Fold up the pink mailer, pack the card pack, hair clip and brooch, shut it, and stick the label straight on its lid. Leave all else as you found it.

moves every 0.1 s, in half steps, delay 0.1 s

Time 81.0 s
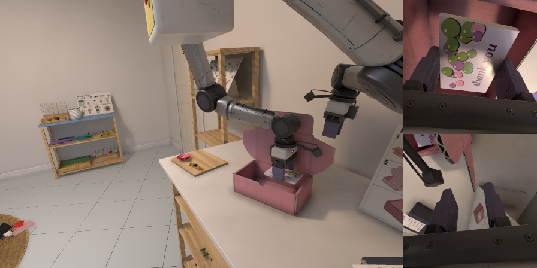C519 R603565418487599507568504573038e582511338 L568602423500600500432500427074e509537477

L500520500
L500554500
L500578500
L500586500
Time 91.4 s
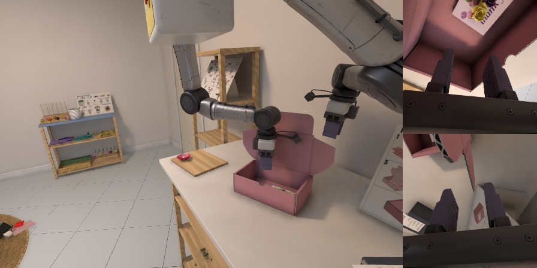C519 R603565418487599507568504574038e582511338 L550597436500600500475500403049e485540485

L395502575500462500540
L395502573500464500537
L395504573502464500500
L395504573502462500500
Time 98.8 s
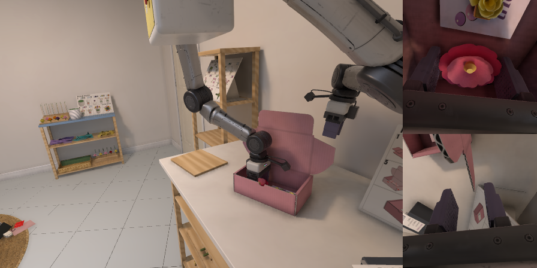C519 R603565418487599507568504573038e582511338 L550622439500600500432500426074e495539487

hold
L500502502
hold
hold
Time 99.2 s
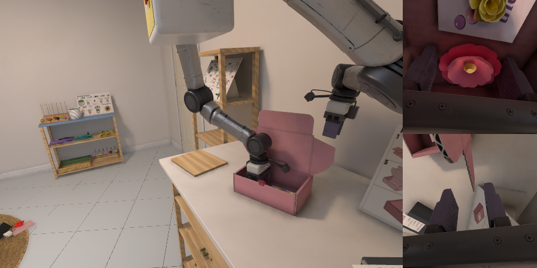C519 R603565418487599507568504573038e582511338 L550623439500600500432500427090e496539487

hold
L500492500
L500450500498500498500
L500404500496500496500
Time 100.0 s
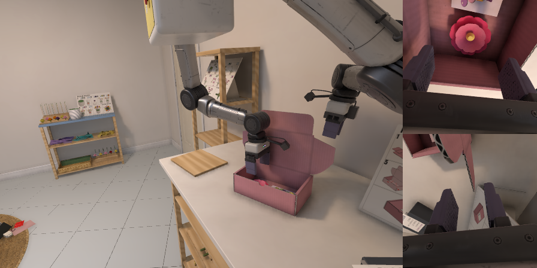C519 R603565418487599507568504573038e582511338 L549597440505600496432500426090e488537500

L443404546494500495500
L440408550496500496500
L440408550496500496496
L445414546494500495500
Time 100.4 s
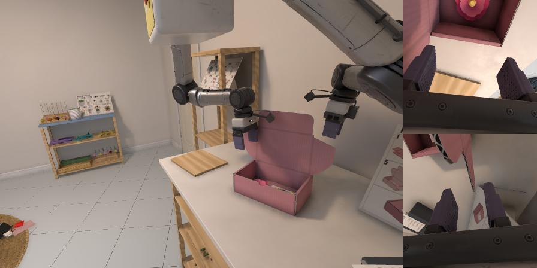C519 R603565418487599507568504573038e582511338 L537576450509599492432500426082e476531515

L465446528496500498496
L487482509
L500500498500500500496
hold
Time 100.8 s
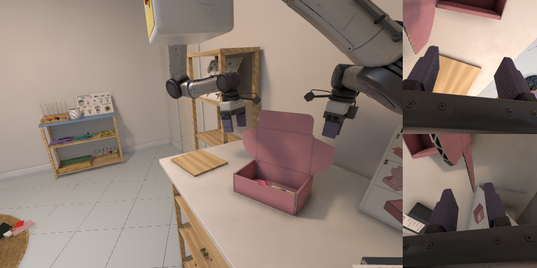C519 R603565418487599507568504573038e582511338 L531566455510599490432500426074e472528520

L500500500500500500496
L500500500
L500500500500500500496
hold
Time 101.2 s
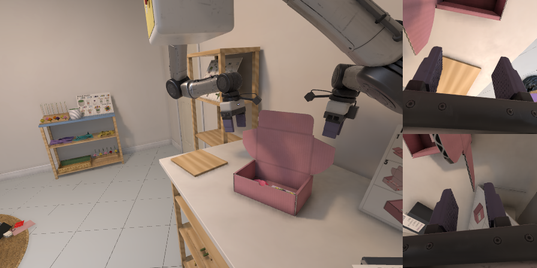C519 R603565418487599507568504573038e582511338 L531567455511599490432500426066e472528520

L500500500500500500496
hold
L500500500500500500496
hold
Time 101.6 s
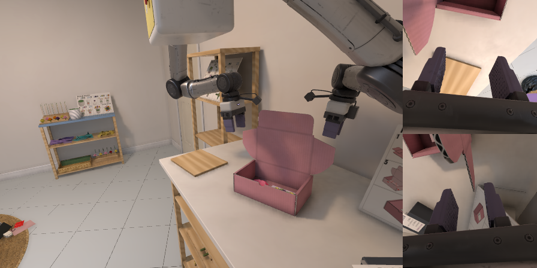C519 R603565418487599507568504573038e582511338 L531567455511599490432500426058e472528520

L500500500500500500496
hold
L500500500500500500496
hold
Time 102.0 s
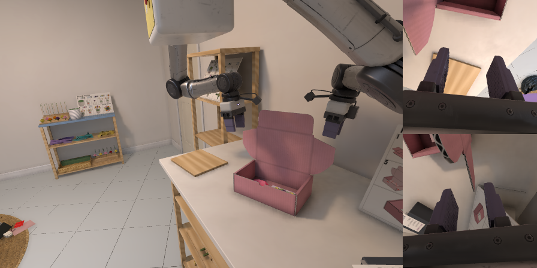C519 R603565418487599507568504573038e582511338 L531567455511599490432500426050e472528520

L500500500500500500496
hold
L500500500500500500496
hold
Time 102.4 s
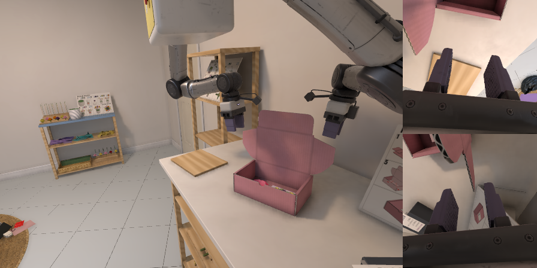C519 R603565418487599507568504573038e582511338 L531567455511599490432500426042e472528520

R500504500500500500492 L504498504500500500488
R495530506 L527498529498500502500
R491558509500498500500 L550496556
R489570511 L562496573498500504500
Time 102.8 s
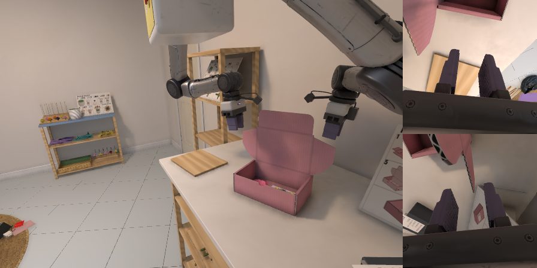C519 R602569419487599506568504574038e581513340 L535566459510599489432499426030e475526524

R489566507 L559502567
R494540501 L542526541498498502500
R498512500 L523550515
L510562497
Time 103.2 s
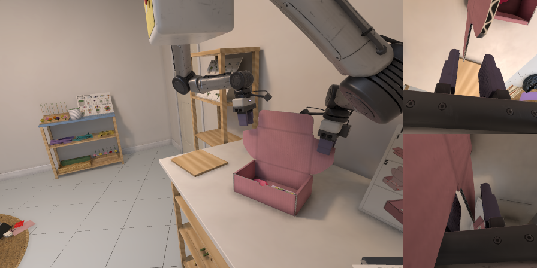C519 R601580420487599506567504574030e578516343 L545570471508599488433496426030e479523528

L507560493
L502536496
hold
L500500500
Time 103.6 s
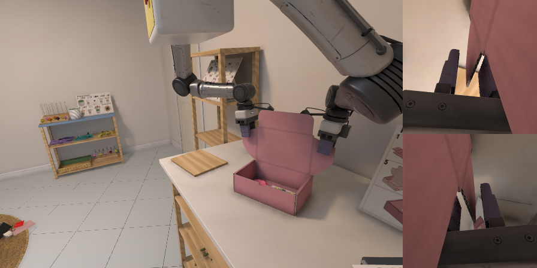C519 R601580420487599506567504574030e578516343 L547580470508599488433496426030e479525525

R500500500500500500470 L500500500500500500470
R500500500
hold
hold
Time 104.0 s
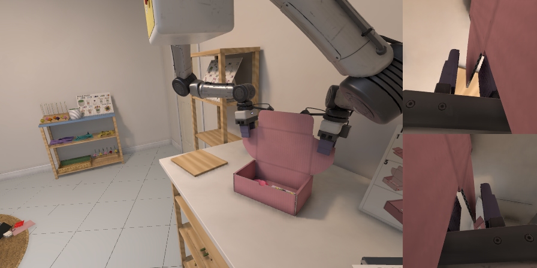C519 R601580420487599506567504574024e578516343 L547580470508599488433496426024e479525525

hold
hold
hold
hold
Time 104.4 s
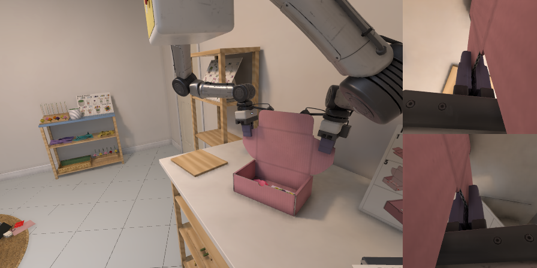C519 R601580420487599507567504574002e578516343 L547580470508599488433496426002e479525525

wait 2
R496500496500516500500 L496500496500484500500
R493500493500532500500 L493500491500468500500
R489500491500540498500 L489500487500462500500
R489500491498540500500 L491500487500462500500
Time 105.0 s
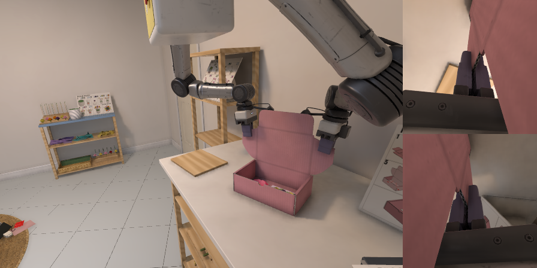C519 R600580419489599508578503563002e575517340 L546580468509599490445497417002e476527522

R489500493498538500500 L495500487500460500500
R489500493498540500500 L495500487500460500500
R487500494498540500500 L495500487500460500500
R487500494498538500500 L495500487500460500500
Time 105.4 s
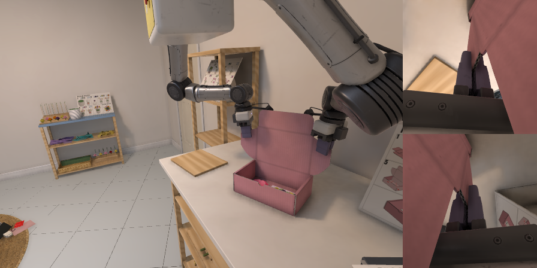C519 R597580418493599510593503538002e571520337 L544580466511599493471497404002e471531514

R486500496498538500500 L498500486500460500500
R486500496498540500500 L500500486500462502500
R486500498498540500500 L500500486500462502500
R488500501498538500500 L500500486502462500500
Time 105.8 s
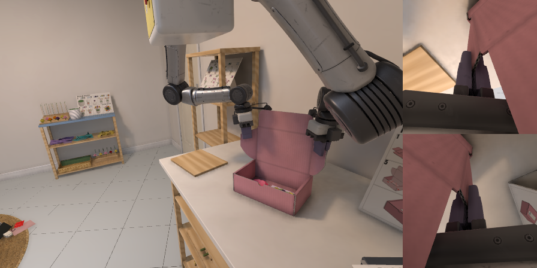C519 R594580417496599511600503509002e566523336 L544580463512599497500497400002e468534505

R488500501498538500500 L502500486502462500500
R486500500498540500500 L504500486502460500500
R486500502498540500500 L505500489500460500500
R487500505498538500500 L503500488500462500500
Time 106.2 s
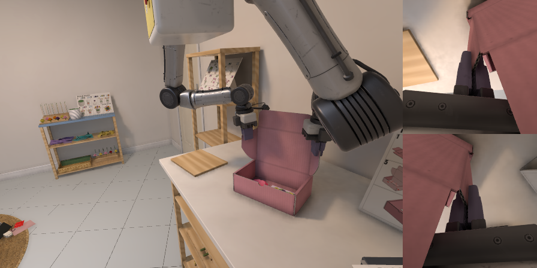C519 R591580417501599511598502480002e561526336 L544579460511599502529498404002e466537495

R487500505498538500500 L505500489502462500500
R487500505498540500500 L507500489502460500500
R487500505498540500500 L507500489502460500500
R487500507500538500500 L505500489502462500500
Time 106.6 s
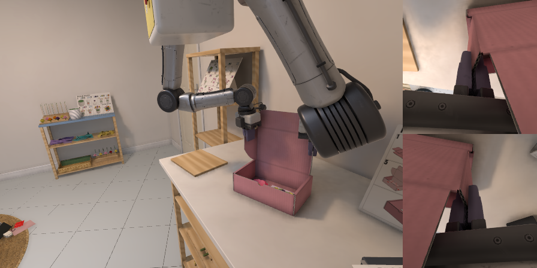C519 R589580418505599510588501452002e555530338 L546579457509599505556499417002e466538485

R486502502505536494500 L504502486507464495500e494502461
R482506496511532489500 L498506482511468489500
R479510490518526486500 L491510477516474482500
R477514485524520483500 L487514474521480478500
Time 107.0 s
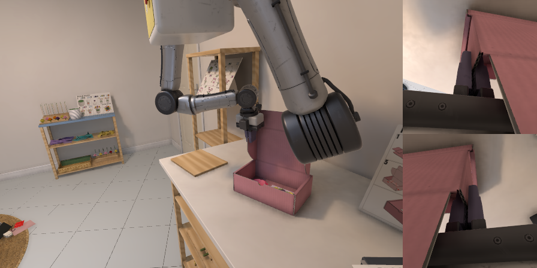C519 R585581418513598514573500432002e546532335 L546580454512598514575500434002e463538476

R478518479527510479500 L484518478525490475500
R480520478527502477500 L480520480527500475500
R482522478527498477500 L480522482527502477500
R482524480525500477500 L480524482527500477500
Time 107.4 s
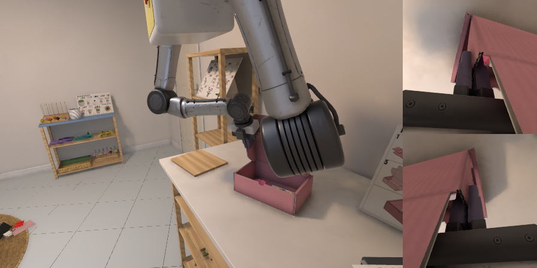C519 R581584414530590531569502428002e534531324 L543584449529590532578498437002e457537473

R484526480527500477500 L482524484527498477500e487496490
R484528482527500477500 L484526484527500477500
R488530485527500477500 L485528486527500477500
R487530487527500477500 L485530488527498477500
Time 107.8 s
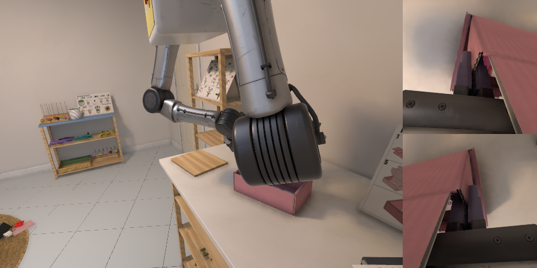C519 R578589411545575548570503429002e521530318 L539589446544575549577496437002e455536470

R487530487527500477500 L487530488527498477500
R489532487527502477500 L489532491527500475500
R491534489527502477500 L491534493527500475500
R491532491525500479500 L492530495525498479500
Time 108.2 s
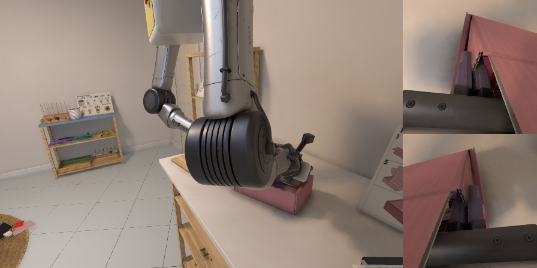C519 R576596408557554561571505430002e504532324 L537596443556555562576495436002e459537466

R495522493515500488500 L496518498516498486500
hold
hold
hold
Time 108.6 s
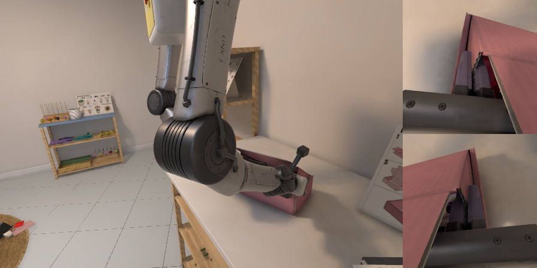C519 R575599407561543566571505430002e498533329 L536599442560544567576495435002e461537464

R500502500500500502513 L500500502500498500513
hold
hold
hold
hold
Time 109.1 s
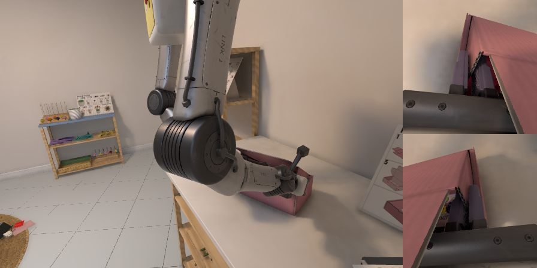C519 R575599407561544566571505430013e498533329 L536599442560544567576495436015e461537464

hold
R496496498 L498498498
R484488484 L484488482
R468478466 L468478466498502500500
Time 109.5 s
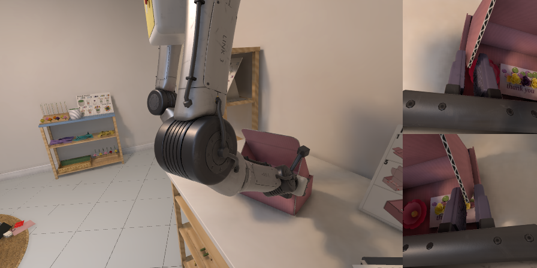C519 R574599407561544566571506430015e497532327 L536598442559544568577495436015e460537463

R453470452496500504500 L457472469496508504500
R447464452489500509485 L455472491493516509540
R437454455478498518500 L455474527488528519540e436482583
R424444461465496528500e534438391 L456474553483540526540e435474628
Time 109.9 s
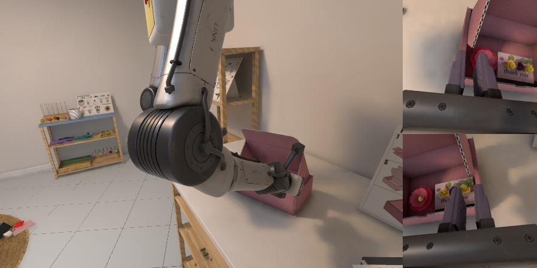C519 R564592397559551563571505430015e492523312 L527593438563550560571495430015e449534471

R420434495460496534500 L469474565481548530540
R428428534460496536500 L486476567479548530540
R438428566460496534500 L511480568479546530540
R445430580462494532500 L531482562479546530540e541470639
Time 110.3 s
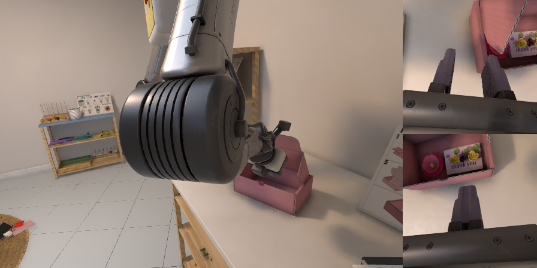C519 R548577398541579545572502431000e501520305 L521587451564571528544496410048e442526501

R448430587462494532500 L550484558479548530540
R455434581464496530500 L560488559479548530532
R470458553478498520500 L564488558479546530500
L563490551477546530500
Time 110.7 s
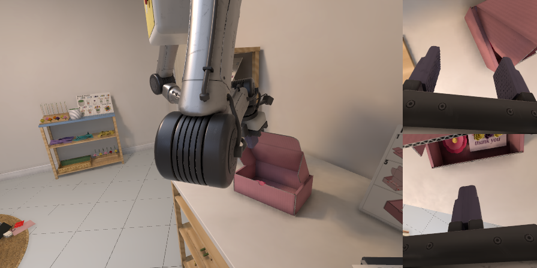C519 R537563414521595523574500433000e500533328 L531584464551586495512487402084e460519529

R502500500 L563494533476546532500
L560498523478546532500
L559504509481546530500
L559508493479546530500
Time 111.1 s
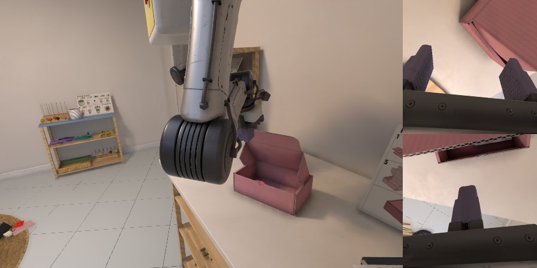C519 R536562415520596521574500433000e500534329 L544583471524591467483470406094e484510543

L562514471478546532500
L561518455478546532500
L557520442478548532500
L555520438478548532500
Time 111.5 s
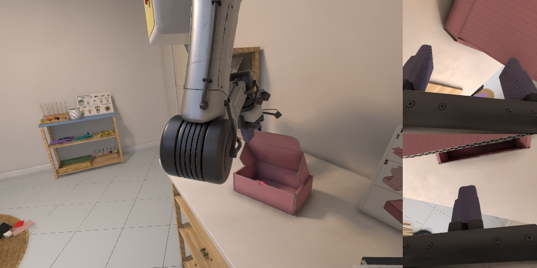C519 R536562415520596522574500433000e500534329 L557586464489586450462450422094e510513535

L556520436479548530500
L553518438479544528500
L533510459486528519500
L512504485
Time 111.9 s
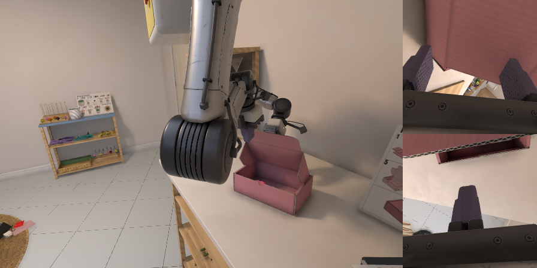C519 R537562415520596521574500433000e500534329 L568590451454571446453430447094e530518515

hold
L500502504502500500500
hold
hold
